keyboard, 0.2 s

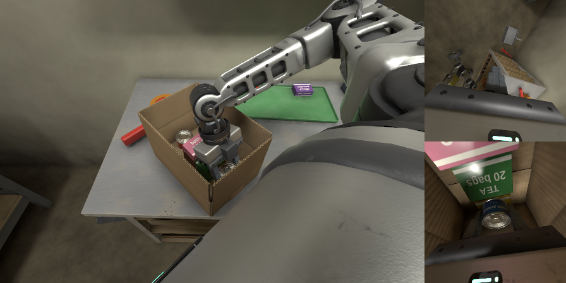R 40 451 236, 25 93 -26, 72 0 70, 54. L -494 246 -59, -6 97 25, -22 -26 94, 0. Base. Head -43 53. Camera 1338, 0 80 60, 100 0 0

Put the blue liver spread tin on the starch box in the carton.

R> f1 z15
